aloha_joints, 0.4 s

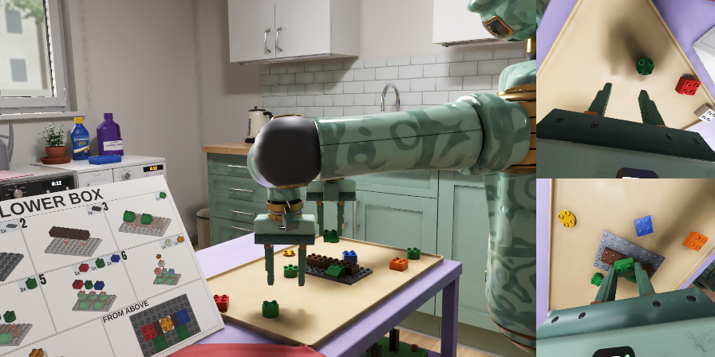R joints 93 15 -88 89 -132 108 99, 502 -25 97, 0 1 -100, -87 -49 -1, 30. L joints 98 46 -102 107 112 -93 26, 479 209 61, 0 0 -100, 90 43 0, 47. Torso joints 272. Base. Camera -2 983 401, 55 -82 -16, -83 -55 -3
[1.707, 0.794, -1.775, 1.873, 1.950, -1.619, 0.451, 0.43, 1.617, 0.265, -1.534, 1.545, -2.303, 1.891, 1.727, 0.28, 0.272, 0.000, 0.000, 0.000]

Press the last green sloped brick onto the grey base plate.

[1.701, 0.903, -1.786, 1.858, 1.931, -1.599, 0.518, 0.43, 1.510, 0.067, -1.478, 1.271, -2.426, 1.889, 2.219, 0.00, 0.272, 0.000, 0.000, 0.000]
